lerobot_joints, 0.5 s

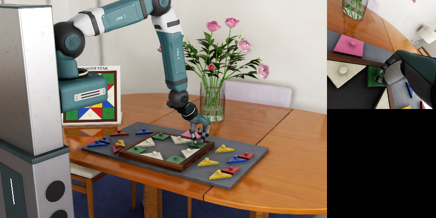R joints 13 65 106 -28 10, 582 -104 749, 3 10 -99, 93 -37 -1, 4, tips 15 33 124, 16 59 125, 7 44 64. Torso joints 703. Base. Camera -628 -1034 1338, 70 65 -29, 68 -73 -1
{"j1.pos": 13.5, "j2.pos": 65.3, "j3.pos": 105.7, "j4.pos": -27.9, "j5.pos": 10.0, "grip.pos": 4, "thumb_x.pos": 15.4, "thumb_y.pos": 33.1, "thumb_z.pos": 124.0, "index_x.pos": 15.7, "index_y.pos": 59.2, "index_z.pos": 125.1, "middle_x.pos": 6.9, "middle_y.pos": 44.1, "middle_z.pos": 64.3, "t1.pos": 703.1, "forward.pos": 0.0, "left.pos": 0.0, "turn_left.pos": 0.0}

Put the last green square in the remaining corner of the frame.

{"j1.pos": 13.6, "j2.pos": 65.6, "j3.pos": 105.4, "j4.pos": -28.0, "j5.pos": 9.9, "grip.pos": 9, "thumb_x.pos": 15.4, "thumb_y.pos": 30.1, "thumb_z.pos": 124.0, "index_x.pos": 15.7, "index_y.pos": 63.4, "index_z.pos": 125.2, "middle_x.pos": 6.8, "middle_y.pos": 44.1, "middle_z.pos": 64.2, "t1.pos": 703.1, "forward.pos": 0.3, "left.pos": 0.0, "turn_left.pos": 0.0}
